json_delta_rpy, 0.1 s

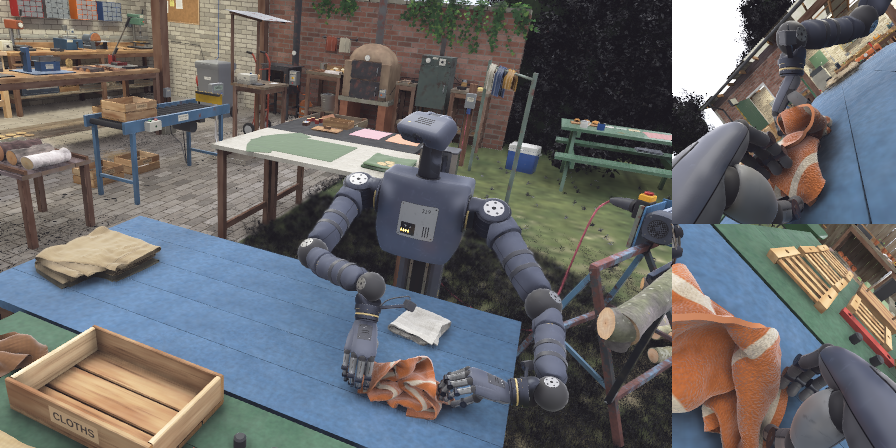R 663 36 822, 2 1 -100, 97 24 2, 40, tips 15 20 124, 21 75 125, 4 74 125, -13 75 121, -28 77 109. L 637 240 829, 13 -66 -74, -15 73 -67, 31, tips 15 -24 124, 21 -70 125, 4 -71 126, -12 -71 122, -27 -73 109. Base. Camera 1618 286 1621, -87 -33 -38, -38 92 9

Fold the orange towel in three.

{"left": {"position": {"x": 0.0, "y": 0.6, "z": -0.1}}}
